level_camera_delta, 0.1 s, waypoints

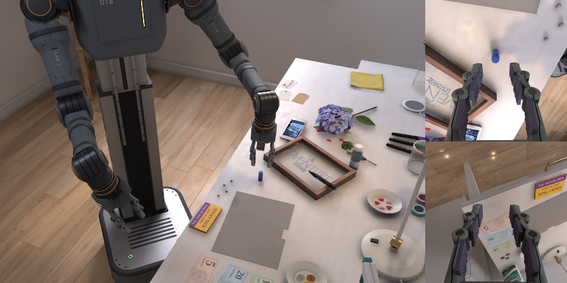R -217 824 744, 27 95 14, 61 -28 74, 40. L 157 903 1072, 0 100 0, -98 0 18, 40. Camera 990, 0 61 79, 100 1 0

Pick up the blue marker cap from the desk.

R501500500500501500500 L500506500500499500500
